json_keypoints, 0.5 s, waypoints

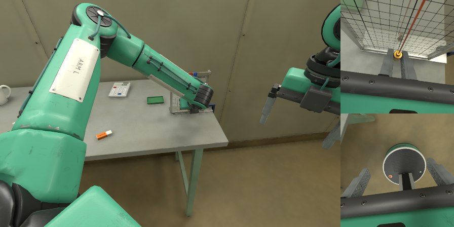R 501 6 268, 0 0 -100, 0 -100 0, 110. L 690 381 55, 49 50 -71, 70 -71 -1, 15. Camera 124 54 524, 62 48 -62, 61 -79 0
{"right": {"points": [501.1, 6.1, 387.7, 501.0, 70.9, 267.6, 500.7, -59.0, 267.8]}, "left": {"points": [630.8, 320.0, 140.0, 702.4, 368.2, 54.8, 677.8, 392.9, 55.3]}}

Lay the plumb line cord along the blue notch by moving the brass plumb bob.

{"right": {"points": [501.0, 6.0, 387.7, 500.9, 70.9, 267.6, 500.7, -59.1, 267.7]}, "left": {"points": [616.5, 304.9, 142.7, 682.9, 358.4, 57.6, 668.8, 372.6, 57.9]}}
